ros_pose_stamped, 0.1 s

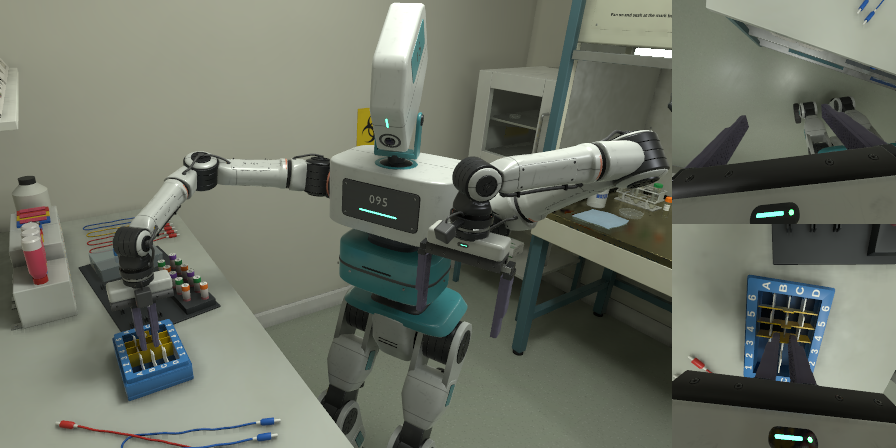R 552 -362 69, 0 0 -100, -90 43 0, 16. L 342 278 280, 0 0 -100, 0 -100 0, 128. Base. Camera 1074 496 781, -76 -50 -41, -56 83 2
right_pose: {position: {x: 0.5522, y: -0.3615, z: 0.0687}, orientation: {x: 0.534, y: -0.845, z: 0.002, w: 0.001}}
right_gripper: {position: 0.0157}
left_pose: {position: {x: 0.3420, y: 0.2775, z: 0.2796}, orientation: {x: 1.000, y: 0.000, z: 0.000, w: 0.000}}
left_gripper: {position: 0.1280}
base: {forward: 0.0000, left: 0.0000, turn_left: 0.000}

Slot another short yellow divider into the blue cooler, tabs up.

right_pose: {position: {x: 0.5524, y: -0.3615, z: 0.0687}, orientation: {x: 0.534, y: -0.845, z: 0.002, w: 0.000}}
right_gripper: {position: 0.0307}
left_pose: {position: {x: 0.3420, y: 0.2775, z: 0.2797}, orientation: {x: 1.000, y: 0.000, z: 0.000, w: 0.000}}
